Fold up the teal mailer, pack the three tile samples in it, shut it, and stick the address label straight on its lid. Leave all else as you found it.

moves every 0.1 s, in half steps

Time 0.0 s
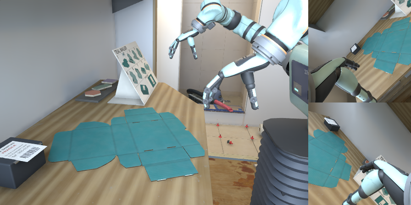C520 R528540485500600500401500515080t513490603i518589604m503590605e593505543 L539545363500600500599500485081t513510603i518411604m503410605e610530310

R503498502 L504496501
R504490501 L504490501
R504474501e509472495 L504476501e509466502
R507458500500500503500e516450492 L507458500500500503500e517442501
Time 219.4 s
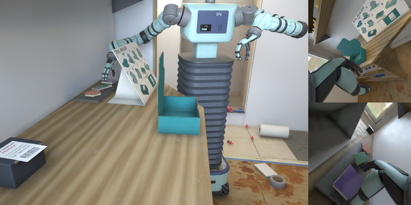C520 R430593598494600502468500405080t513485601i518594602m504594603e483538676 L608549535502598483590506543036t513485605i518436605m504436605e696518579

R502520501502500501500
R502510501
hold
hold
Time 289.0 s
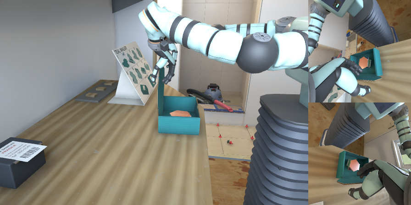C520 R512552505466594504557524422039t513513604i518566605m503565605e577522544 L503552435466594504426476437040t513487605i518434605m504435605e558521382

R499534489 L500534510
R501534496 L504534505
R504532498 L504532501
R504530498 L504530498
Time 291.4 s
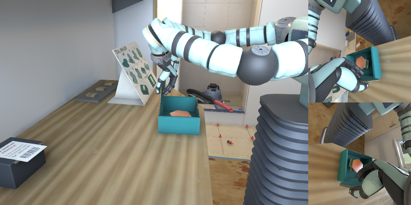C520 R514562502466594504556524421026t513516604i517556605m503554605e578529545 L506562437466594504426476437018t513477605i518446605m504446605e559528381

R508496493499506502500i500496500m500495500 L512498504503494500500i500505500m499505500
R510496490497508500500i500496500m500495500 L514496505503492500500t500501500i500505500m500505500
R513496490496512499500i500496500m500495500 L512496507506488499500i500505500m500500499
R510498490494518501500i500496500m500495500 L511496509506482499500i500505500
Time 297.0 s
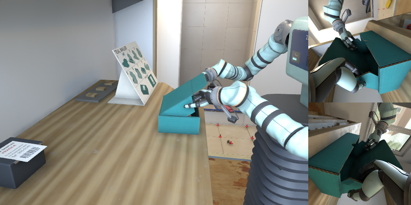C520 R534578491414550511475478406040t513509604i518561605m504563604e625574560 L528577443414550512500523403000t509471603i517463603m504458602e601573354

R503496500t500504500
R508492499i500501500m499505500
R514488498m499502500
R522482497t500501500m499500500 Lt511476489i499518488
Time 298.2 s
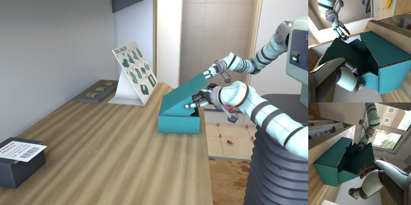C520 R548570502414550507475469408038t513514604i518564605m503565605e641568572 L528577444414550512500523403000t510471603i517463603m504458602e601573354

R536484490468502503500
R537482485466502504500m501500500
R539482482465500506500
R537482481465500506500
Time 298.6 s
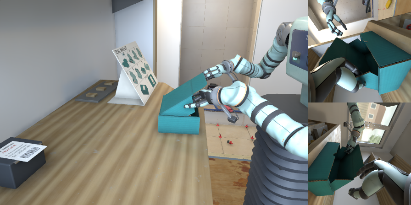C520 R556566499413548495475446419038t513514604i518564605m503564605e654574567 L528577444414550512500523403000t510471603i517463603m504458602e601573354

R536484480464502505500 Lt511476489i498519487m500503499
R530482475464502505500
R520480467465502506500
R509480456465502506500
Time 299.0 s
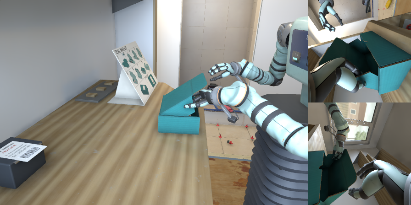C520 R563562493411542483476426438038t513514604i518564605m504564605e664582555 L528577444414550512500522403000t510471603i517463603m504458603e601573354

R502478448464500505500
R495476444464500505500
R492478441464500505500
R494478440465500503500
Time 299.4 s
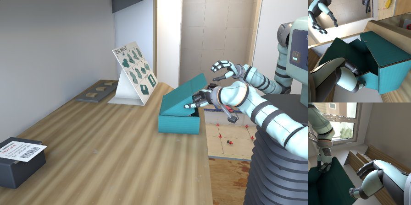C520 R562558481410533473479410461038t513514604i518564605m504564605e665591535 L528577444414550512500522403000t510471603i517463603m504458603e601573354

R494480442466500504500
R490482447465502506500 Lt512476489
R486488449464502505500
R482492451464500505500
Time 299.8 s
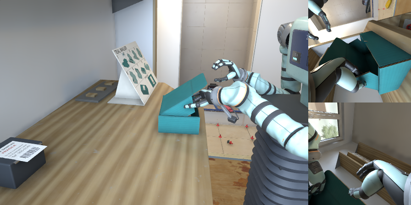C520 R559554468408522467481403487038t513514604i518564605m504564605e665594513 L528577444414550512500522403000t510471603i517463603m504458603e601573354

R483496459469500504500
R490498477482500501500
Lt512476489i498520486
hold
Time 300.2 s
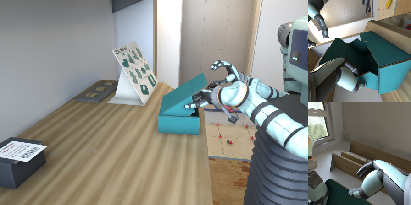C520 R557553462408516464482402502038t513514604i518564605m504564605e664593504 L528577443414550512500523403000t511471603i517463603m504458603e601573355

hold
hold
hold
R500498503
R499500502
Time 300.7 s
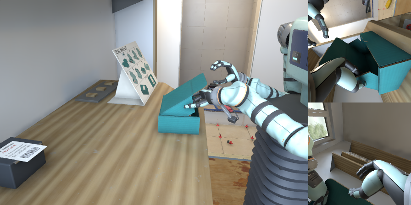C520 R557554463408516464482402502038t513514604i518564605m504564605e664593505 L528577443414550512500522403000t511471603i517463603m504458603e601573354

hold
hold
R499498502
R486506505
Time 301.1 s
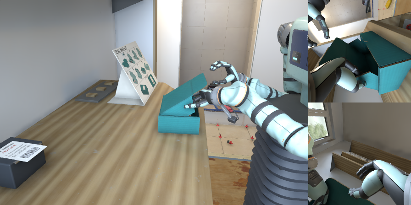C520 R556554463408516464482402502038t513514604i518564605m504564605e664593505 L528577443414550512500522403000t511471603i517463603m504458603e601573354

R472514506
R464516508498498499500
R464516508e463506519
R465516509
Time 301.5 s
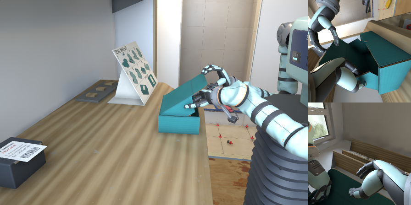C520 R548558464409516463482402503038t513514604i518564605m504564605e657595508 L528577443414550512500522403000t511471603i517463603m504458603e601573354

R467516507501500498500
R482508504
R496500502
hold
Lt513476489i498521485
hold
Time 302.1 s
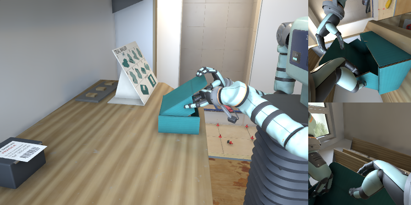C520 R544560465409517463481402502038t513514604i518564605m504564605e652595510 L528577443414550512500522403000t511471603i517463603m504458603e601573354

hold
Rt500505500i500495500m500495500 Lt507487496i499511493m500501499
L501502498t499500500i499500500m500501500
Ri500495500m500495500 Lt500501500i500499500m500499500
Rt500504500i500495500m500495500 Lt501501500i500499500m500498500
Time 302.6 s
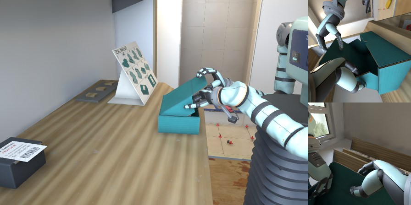C520 R544560465409517463481402502029t513518604i518560605m504560605e652595510 L528577443414550512500523403001t509472603i517461604m504457603e601573354

Rt500504500i500495500m500495500 L500500500t501502500i500499500m500497500
Rt500504500i500495500m500495500 Lt501503500i500498500m500497500
Rt500504500i500495500m500495500 Lt502509500i501488500m500489501
Rt500504500i500499500m500495500 Lt502513501i501477501m500484502
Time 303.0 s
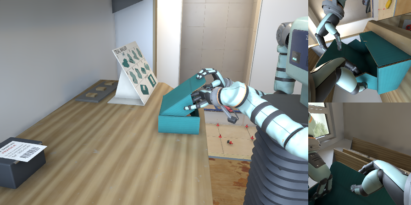C520 R544560465409517463481402502018t513523604i518554606m504553606e652595510 L528578443414550511500523403014t511478604i517454604m504449604e601573354

Rt500504500m500495500 Lt502516501i501475502m500480502
Rt500504500i500501500m500494500 Lt501517500i500477501m500484501
Rt500504500m500499500 Lt500510500m500487500
Rt500504500m500500499 Lt500505500
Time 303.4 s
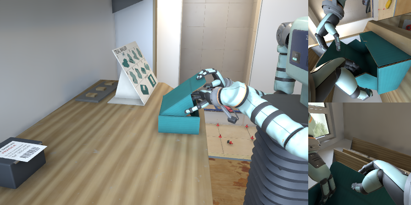C520 R544560465409517463481402502012t513527604i518555606m504550606e652595510 L528578443414550511500523403053t512495604i518428605m504429605e601573354

Rt500505500 Lm500496500
Rt500505500
Rt500504500
Rt500504500
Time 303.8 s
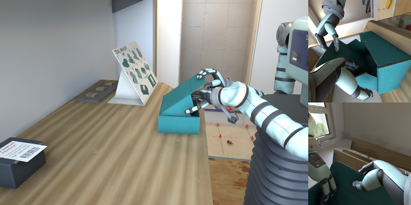C520 R544560465409517463481402502008t513533605i518555606m504551605e652595510 L528578443414550511500523403056t512495604i518427605m504427605e601573354

Rt500504500
Rt500502499i500497499m500498499
Rt501510495i500491497m500495498
Rt502519490i499484494m500492496
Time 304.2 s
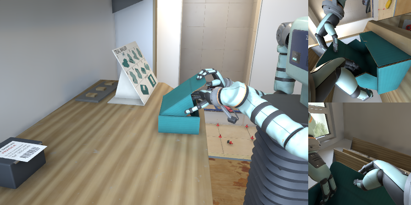C520 R544560465409517463481402502001t513537603i518552605m504550605e652595510 L528578443414550511500523403056t512495604i518427605m504427605e601573354

Rt503524486i499482492m500490495
Rt502518491i499486495m500493497
Rt502517491i500486494 L506494502
Rt502518490i500485494m501493497 L510490500
Rt502519490m501492497 L518486499
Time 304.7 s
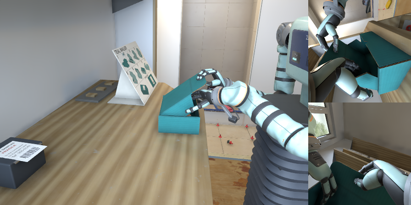C520 R544560465409517463481402502000t514540602i518551604m503548604e652595510 L528577443414550511500522403056t512495604i518427605m504427605e601573354

Ri499484493m501492496 L526482495
Rt502520489 L529478489
Ri498483493 L527476478
Rt502521488m500492496 L521480463
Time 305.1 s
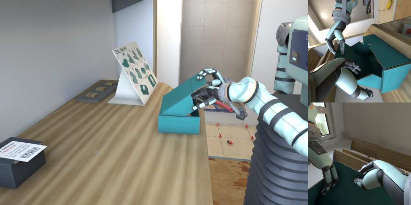C520 R544560465409517463481402502000t514540602i519551604m504548605e652595510 L533574441414550511500522403056t512495604i518427605m504427605e604572351

L512484449
L499484446499500494500
L485482453498502486500
L470480464499504479500
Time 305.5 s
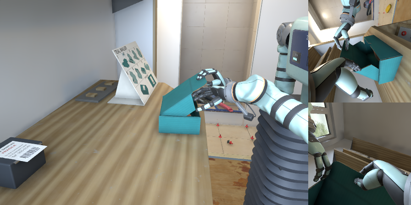C520 R544560464409517463481402502000t514540602i515550604m503548605e652595509 L535570431416553512500522403061t512495604i518427605m506417605e605561339

Rt502520488i502482492m501490495 L455478473496504472500m497516500
R505500506 L446474479497502468500m495522501e439406488
Rt500518489 L442472480497500465500m493527500e442414500
Rt499520488i493483492m501492496 L438474485495500464500m490533500
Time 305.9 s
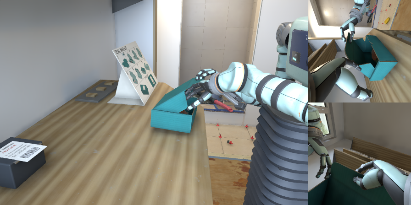C520 R543560464409517463481402502000t519541602i525551605m502548605e651595509 L527567426430570515499520402069t512495604i518427605m513401603e593541336

L435478490495498464500m488542500
L431488505497498465500m488546499
Ri498480492m502490495 L428502525495498464500m489549496
L428514541492498464500m489550493
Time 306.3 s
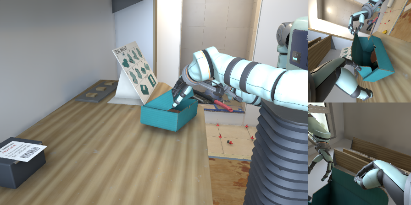C520 R543560464409517463481402502000t517543601i517553605m502549606e651595509 L515565427452586516498517402068t512495604i518427605m513403604e579534345

L431520553490496467500m489549492
Ri499483492 L446524570490498474500m496542489
L462524582491500483500m502523491
R499492502500500507500t498490505i497497500m499502504 L476522590493500490500m500487505
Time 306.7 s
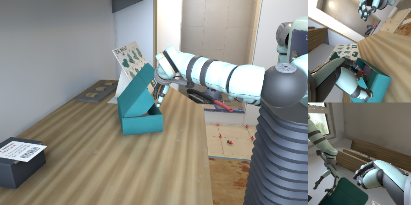C520 R544561465409517463481402502000t514549598i522546604m504541601e653595509 L502571439475596514499514401044t512495604i518427605m502451598e565535367

R493484502503500520500t498486508i496504504 L490520595494500495500m500480507
R488482503504500528500i497504504m499501503 L499524587496502499500m501481505
R482484504504498531500i499499501 L501530571m502487502
R480486503502498530500t501492503i499499499m500500501 L503534548500500500500
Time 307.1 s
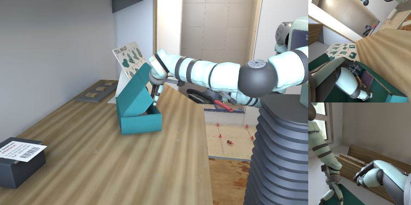C520 R541557465407501463499400500000t512548600i518543605m503540604e644595517 L499578460480597511498511401054t513495604i518427605m502430605e560537385

R489490501501500518500i500499500 L506522522500500500500
Rt500492502
Rt500493502
Ri500500501
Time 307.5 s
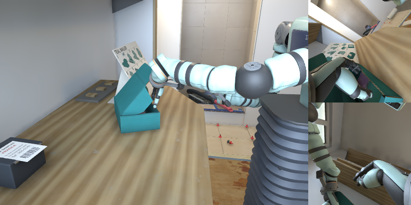C520 R539556465407493463508400499000t512547600i519543605m503539605e640594519 L500581462480597511498511401056t513495604i518427605m503426605e560538387

R497494500501500508500t499493502i501501501 L505506504
R489492501502500517500t499493501 L508520506
R489498501503500522500 L509530505
R497508500505500526500 L509532502
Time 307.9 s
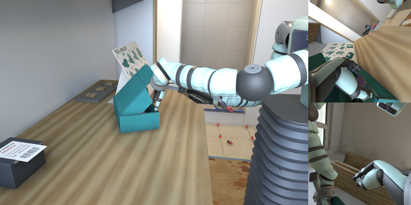C520 R537555465409483463519402498000t512545599i520543606m503539604e634593521 L501585463480597511498511401056t512495604i518427605m503426605e561541388

R503512500503500520500t498494502i501501500 L510522500
R506514499501500506500 L512522497
R506518499499500494500t497494501i501502500 L510520497t502499500
R504522501499500489500 L506518499496502499500t503499500
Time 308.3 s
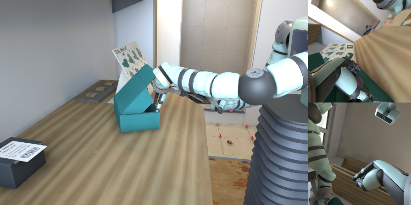C520 R538559465410478463525403497000t512544599i520542605m503538604e633593521 L502587463479597513498513401057t510495604i518427605m501425603e562543386

R503526500498500486500
R502526501498500486500m499503502 Lt504500500m503502503
R502522501498500486500i502504501
R502518501498500486500t496495501 Lm503502504
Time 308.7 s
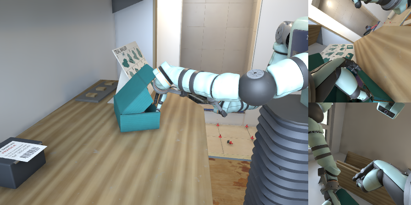C520 R539565465408487463515401498000t512543598i520541605m503537604e637594520 L502587463478597514497513401057t512495604i518427605m502425604e562543386

R502512501497500490500 Lt504500501m504502504
Rt496494501 L501518498m504503504
hold
Lt503499500
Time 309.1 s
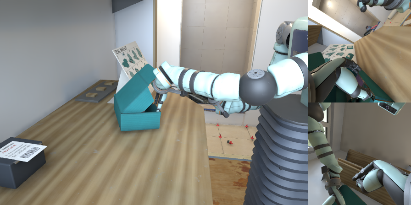C520 R539567465408490463511401500000t512543597i521541605m503537604e639594520 L502586463478596514497514401057t513495605i518427605m504425605e562543386

Lt502501500
Ri502505501 Lt500498500i500503500m500502500
R497498500 Lt500493500i500505501m500504500
R496498502 Lt500493500i500505500
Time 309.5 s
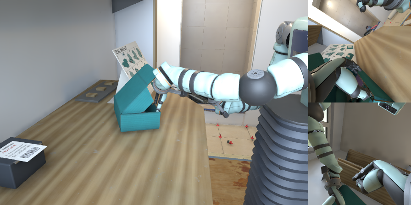C520 R539567465408490463511401499000t512543597i521541605m503537604e638594520 L502586463478597514497514401055t512494605i517429605m503425604e562543386

Rm500503501 Lt501495500i500502500m501503501
Lt501497500i500499500
Lt502499500i500497500
Lm501502502
R496498505502502494500t496496501i502506502m499504502 L503512500t502500500i500498500
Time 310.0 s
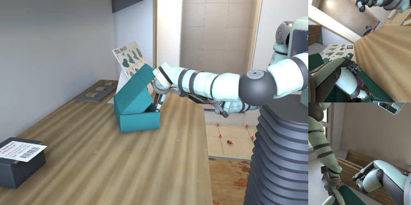C520 R539567465408490463511401499000t512543597i521541605m503538604e638594520 L502587463478597514497514401053t511493605i518429605m502425603e562543386

R484498518506502482500t496489502i502511502m499509502 L503500500t502500500
R475496529508502470500t496478503i503519503m498520503 L504488498t502501500i500499500
R474496533508504466500t496472503i502519503m499522503 L508478499i500499500
R474496533510506465500t498479502i500517501m501517500 L516468495
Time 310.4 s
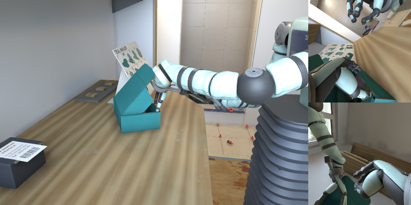C520 R533568470407510465491401494017t509525600i523556608m502554606e640594521 L502585463479597512497511401054t512494605i518428605m503426605e562541385

R476496532510504465500t501488502i499511500m501510499 L527464485t501502500i500499500
R474496530510504465500i497505499 L533464470499498502500i500499500
R471496531510506465500t502498502i498501499 L530466448502498504500t500501500m500499500
R470498532510506465500t502500501i498500499 L525464428504498505500
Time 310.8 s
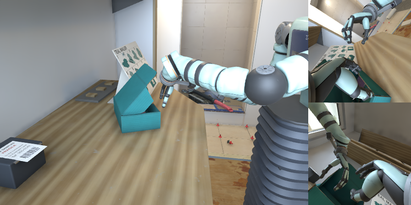C520 R528568477411534469468406488038t510514602i521566608m503564605e639594517 L508578458477597511498511401055t513495605i518427605m503427605e564538374

R471498531510504465500t502501502i498499499m501500500 L519462413502498507500
R471498531510504465500t501501501i498499499e456492491 L518462405502498507500
R470498532511504466500t501501501e445488513 L517460402502498507500e541474418
R470498532511504466500i499499499e437482532 L514458403501498508500
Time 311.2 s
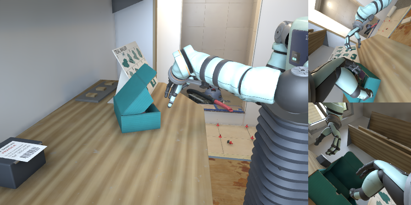C520 R520569484425561476442421481037t511514603i519564607m504564605e630592516 L512569436471595513499513401056t513495605i518427605m503426605e572534354

R470498532510506465500e432474546 L514458403501498508500
R468500531510506465500t501501501e427466552 L515464415502498507500
R465502526511504463500i499500499e424458553 L508480453
R460508520511502463500e421450543 L503492487
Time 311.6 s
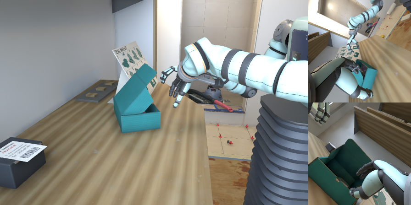C520 R513571490444581484422441478036t512515604i518563606m504564605e614585527 L515562419465593514500515401056t513495605i518427605m503426605e581530342

R450518509510502465500e422450516
R444524497510502465500
R441528485510500465500e421442485
R449524484508500470500e430438496
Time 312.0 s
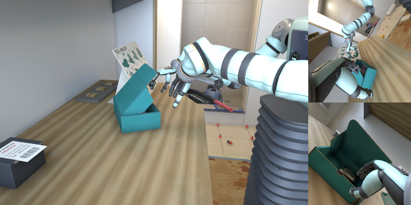C520 R500577490468594491409467475036t512515604i517564605m504564605e597574527 L514562419466593513500514401056t513495605i518427605m503426605e581529342

R473512492505500484500e460460500
Re487486500
hold
hold
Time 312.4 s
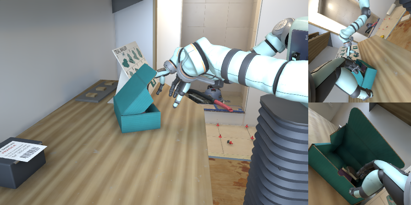C520 R497579489475597493407474474036t512515604i517564605m504564605e592569527 L515562419466593514500514401056t513495605i518427605m503426605e581529342

hold
hold
R503498500 L500498500
R506498499 L500498503
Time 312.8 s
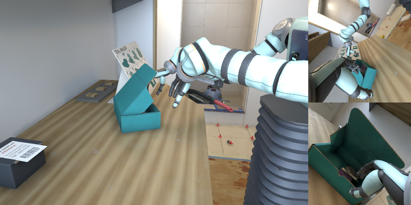C520 R497579489475597493407474474036t512515604i517564605m504564605e592569527 L514563419466593514500514401056t513495605i518427605m503426605e581529342

hold
hold
R491512498502500491500t500501500i500499500m500498500
R481528495505498484500t500505500i500495500m500495500
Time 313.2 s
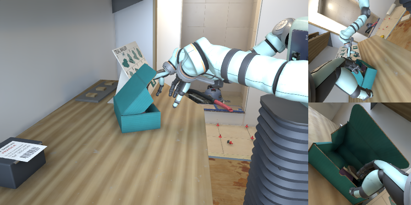C520 R497580489478597494406477474035t512516604i517563605m504564605e591568527 L514563420466593513500514401056t513495605i518427605m503426605e581529342

R482534497505498484500m500495500
R490534497504498485500t500505500i500496500m500494500
R495532496504500485500t500504500i500496500m500494500e482478494
R500530500504500488500t500504500i500496500m500494500e483476502 L504496501
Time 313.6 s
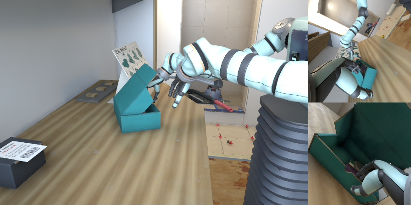C520 R494590488491600498404491472022t513521605i517557605m504556606e587563524 L514563419466593514500514401056t513495605i518427605m503426605e581530342

R500516503502500494500t500504500i500496500m500494500e490484503
Rt500504500i500496500m500494500
Rt500504500i500496500m500494500
Rt500505500i500495500m500494500
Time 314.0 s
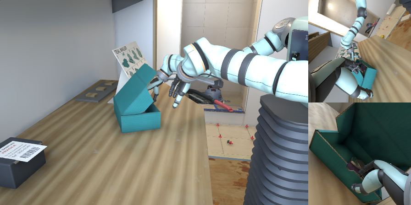C520 R493591488493600498404493472013t513525605i517553605m504549606e586561524 L514563419466593514500514401056t513495605i518427605m503426605e581529342

Rt500505500i500495500m500494500
Rt500505500i500495500m500494500
Rt500505500i500495500
Rt500505500i500495500m500499499
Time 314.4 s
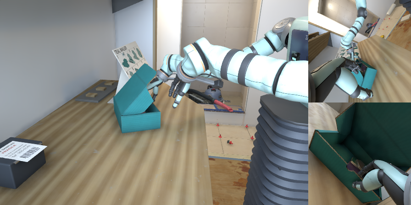C520 R493591488493600498404493472001t513531605i517546605m504544607e586561524 L514563419466593514500514401056t513495605i518427605m503426605e581529342

Rt500501500i500495500
R506498502t500505498i500498499m500495498
R514498498500502500500t501513495i500494497m500492497
R525498494500506500500t502519492i499489494m500490496
